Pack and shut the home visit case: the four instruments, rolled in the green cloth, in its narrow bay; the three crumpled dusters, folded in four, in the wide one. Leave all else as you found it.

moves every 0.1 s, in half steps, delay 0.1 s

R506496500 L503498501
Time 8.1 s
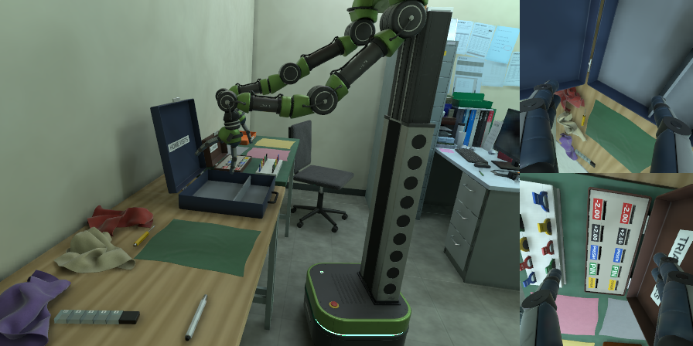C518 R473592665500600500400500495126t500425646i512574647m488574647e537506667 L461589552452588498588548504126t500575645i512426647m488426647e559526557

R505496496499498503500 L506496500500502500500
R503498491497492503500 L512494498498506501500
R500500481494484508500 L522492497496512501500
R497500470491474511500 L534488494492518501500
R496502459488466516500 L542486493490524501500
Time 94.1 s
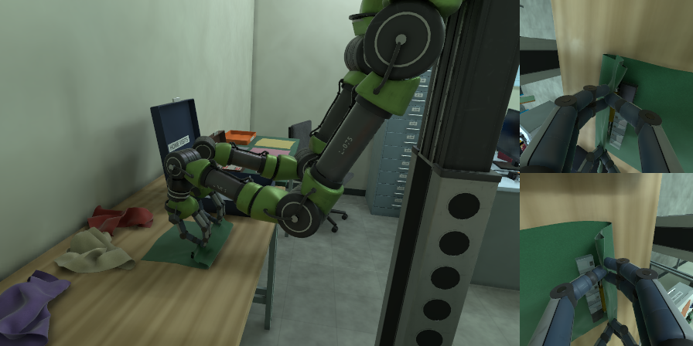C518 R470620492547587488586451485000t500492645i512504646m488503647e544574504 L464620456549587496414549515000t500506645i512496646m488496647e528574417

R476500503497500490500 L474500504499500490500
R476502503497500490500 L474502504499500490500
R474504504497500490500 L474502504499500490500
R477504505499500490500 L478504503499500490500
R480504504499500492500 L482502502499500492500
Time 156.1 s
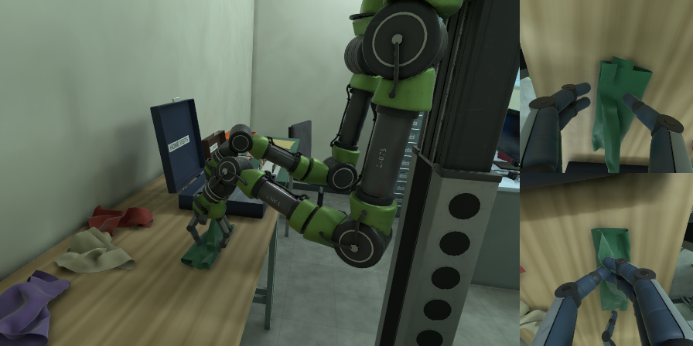C518 R468608497499600495598500479000t500498645i512504647m488503647e566581506 L470619453501600505401500517044t500532646i512470647m488470646e558582402

R466494506500506500500 L499490496
R471494507500506500500 L499490498
R479496507
R485496505 L500494500
R492498502501502502500 L502496499
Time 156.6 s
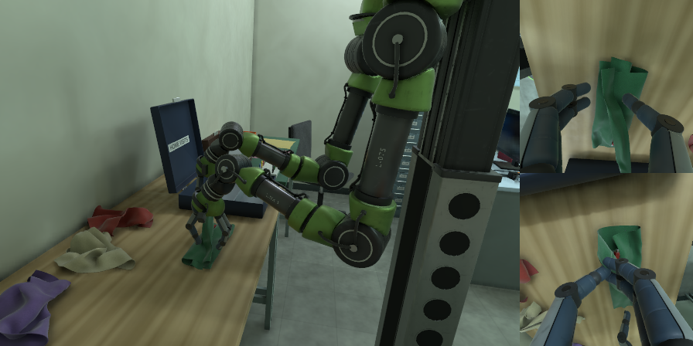C518 R462608499500600495597499475000t500498645i512504647m488503647e561580506 L470618452501600505401500517044t500532646i512470647m488470646e558582402

hold
hold
hold
hold
hold
hold
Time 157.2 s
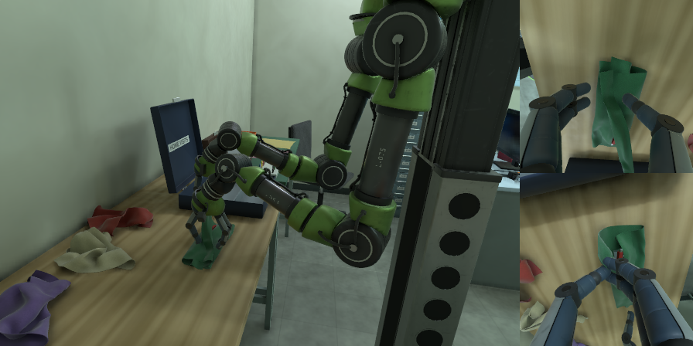C518 R461607499499600495597500474000t500498645i512504647m488503647e560580506 L470617452501600505401500517044t500532646i512470647m488470646e558582402

hold
hold
hold
hold
hold
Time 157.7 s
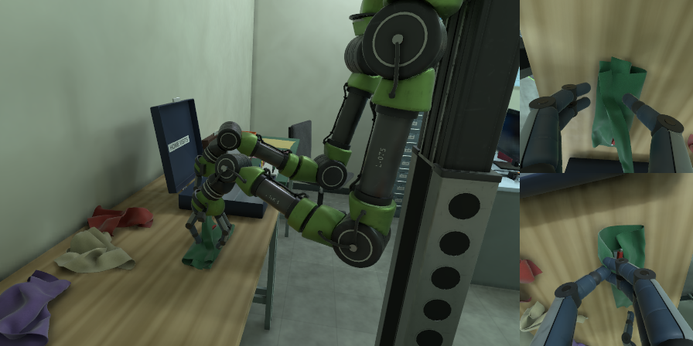C518 R461607499499600495597500474000t500498645i512504647m488503647e560580506 L470617452501600505401500517044t500532646i512470647m488470646e558582402

hold
hold
hold
hold
hold
hold
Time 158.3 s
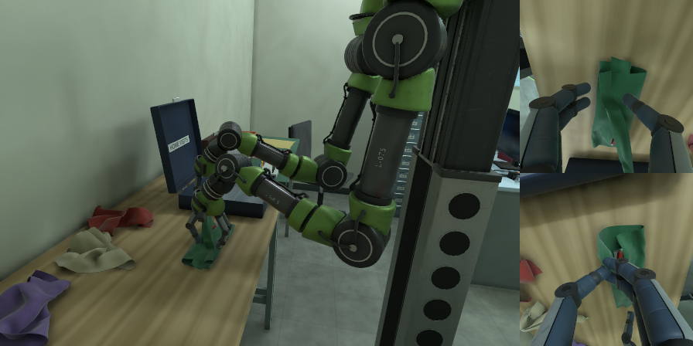C518 R461607499499600495597500474000t500498645i512504647m488503647e560580506 L470617452501600505401500517044t500532646i512470647m488470646e558582402

hold
R498500501499500498500 L500498500
R494502502499502498500 L497498499
R484504503499504496500 L494496500500498500500
R477504505499506496500 L491496499500496500500
R466506506498508494500 L489496499
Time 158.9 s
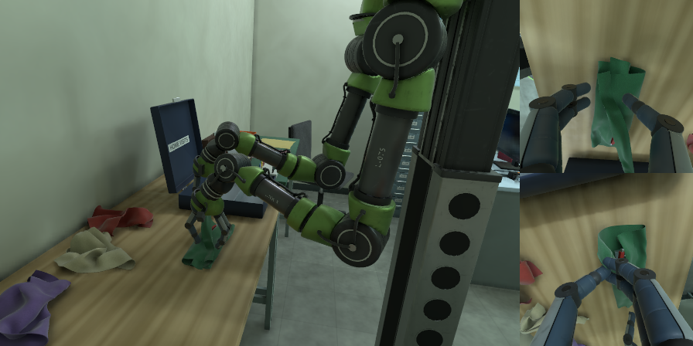C518 R460608499500600495596498473000t500498645i512504647m488503647e559579506 L469617452501600505401501516044t500532646i512470647m488470646e557582402

R463508510498510492500 L487496498500494500500
R459512511498510492500 L485494499
R461514510498510494500 L484494497500494500500
R463518510499508496500 L485492499501494502500
R465522509499506498500 L485494499501494502500
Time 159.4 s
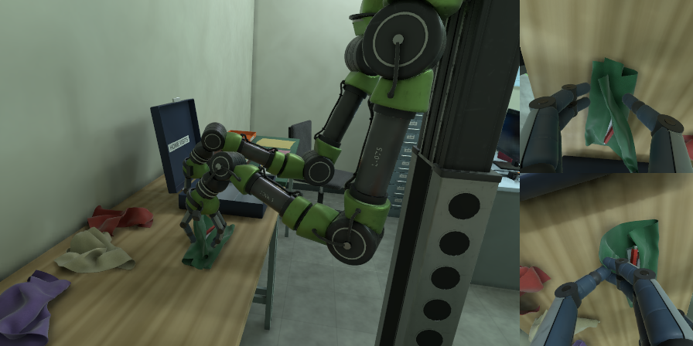C518 R452611501505600493594493467000t500498645i512504647m488504647e550577505 L466616452501600505401501513044t500532646i512470647m488470646e555582404

R467526508500504500500 L485494499500494500500
R467528508500504500500 L485494499500494500500
R469530508501504502500 L485494499
R469530510501504502500 L483492499500494500500
R471530509501504504500 L483492499
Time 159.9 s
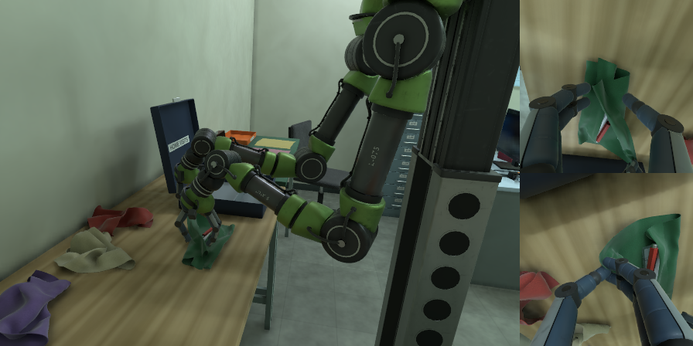C518 R445616503505600493593493464000t500498645i512504647m488504647e544574506 L462615452501600505400500509044t500532646i512470647m488470646e552581405

R473532508501506504500 L485492499500494500500
R477534507504506505500 L485494499500494500500
R480536509504506507500 L485494499501494502500
R483534507505506509500 L485494499
R485530507504506507500 L489494497500496500500
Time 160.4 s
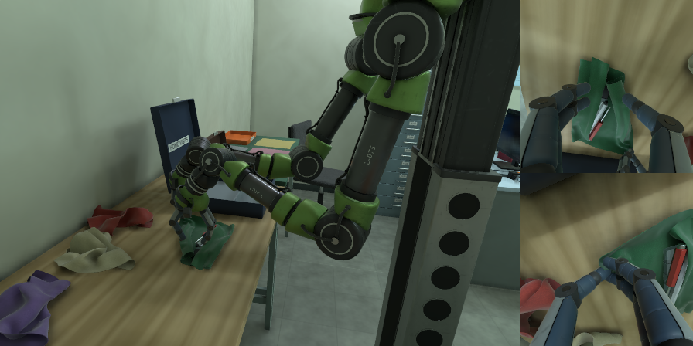C518 R439623505502600494592496461000t500498645i512504647m488504647e540573506 L459614452501600506400500505044t500532646i512470647m488470646e549581407

R489524504504504505500 L491496499
R492516502503504503500
L497498499500498500500
hold
R502500499501500502500
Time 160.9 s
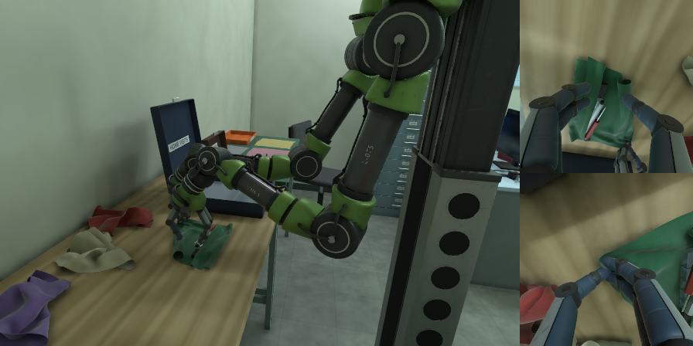C518 R437628506499600497591499458000t500498645i512504647m488503647e540572505 L457614451501600506400501503044t500532646i512470647m488470646e547580407

hold
hold
hold
hold
hold
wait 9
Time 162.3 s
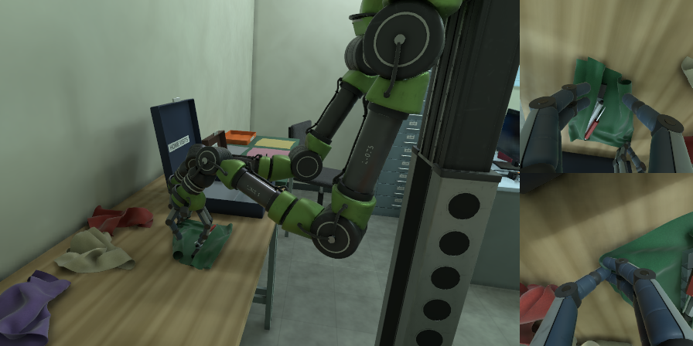C518 R437628506499600497591500458000t500498645i512504647m488504647e540573505 L457614451501600506400501503044t500532646i512470647m488470646e547580407

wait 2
R500500500
R501502502
R499506503502500499500
R499508503
R498508501504500499500
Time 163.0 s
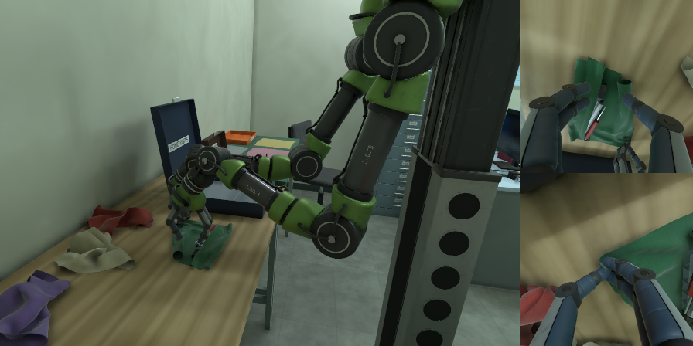C518 R437629506499600497591500458000t500498645i512504647m488504647e540572505 L457614451501600506400501503044t500532646i512470647m488470646e547580407

R498506501
R500504500
hold
hold
hold
hold
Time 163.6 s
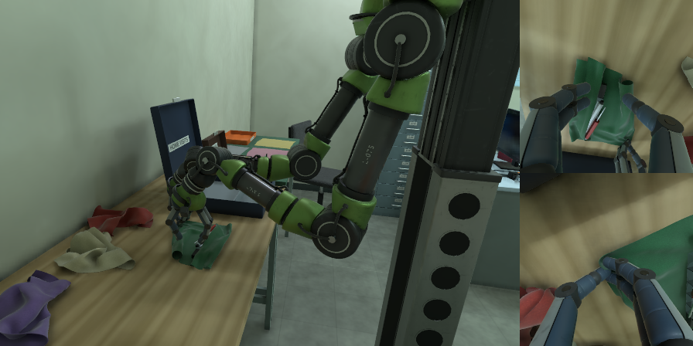C518 R436629506500600499591500458000t500498645i512504647m488504647e539572505 L457614451501600506400501503044t500532646i512470647m488470646e547580407

Rt500526482i500477486m500478487
Rt500509492i500493493m500493494
Rt500486500i500513499m500513499
Rt500479501i500516499m500517500
Rt500473503i500523501m500523501
Rt500482502i500516501m500516501
